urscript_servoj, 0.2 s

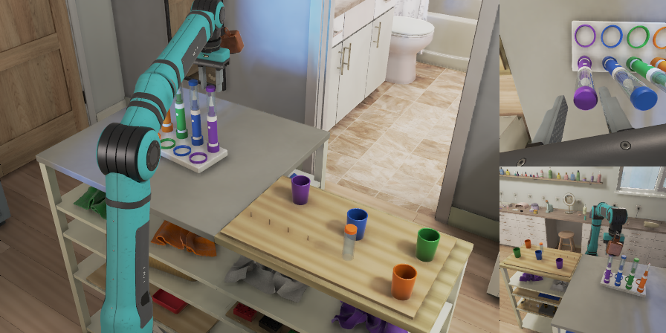R joints -14 11 69 0 101 8, 727 171 1134, 0 0 -100, -10 99 0, 43. Base. Camera -548 -732 1856, 72 43 -55, 51 -86 -1
servoj([-0.2516, 0.1854, 1.1990, -0.0001, 1.7568, 0.1466])
rq_move(156)
set_base([0.000, 0.000, 0.0000])

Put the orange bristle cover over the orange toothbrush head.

servoj([-0.2005, 0.1528, 1.1770, -0.0042, 1.8053, 0.0944])
